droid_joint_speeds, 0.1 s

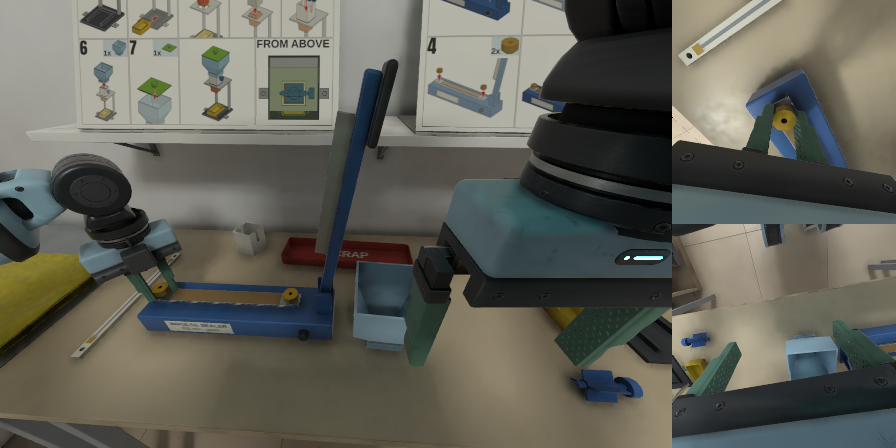R joints 156 35 -75 122 -53 102 -86, 346 -120 988, 0 0 -100, 0 100 0, 110. L joints 143 57 -100 101 98 -91 -91, 539 325 826, 1 0 -100, 71 -71 1, 25. Torso joints 234. Base. Camera 255 0 1153, 84 0 -54, 0 -100 0

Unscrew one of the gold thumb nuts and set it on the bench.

[0.01, -0.01, 0.00, -0.01, 0.00, 0.00, 0.00, 0.00, -0.01, 0.01, 0.02, -0.02, 0.00, -0.03, 1.94, 1.00, -0.003, 0.000, 0.000, 0.00]
